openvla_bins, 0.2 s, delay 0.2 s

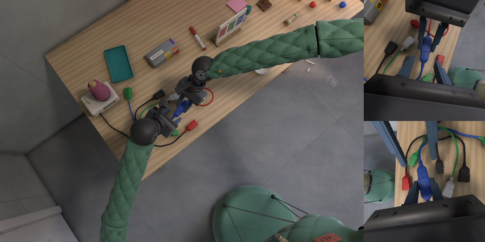R 2 -58 956, -36 58 73, -75 -64 14, 28. L -36 -22 918, 40 -27 88, 75 64 -14, 51. Camera 1007, 0 -21 -98

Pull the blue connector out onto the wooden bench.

128 128 128 128 128 128 0 131 125 136 128 128 128 117
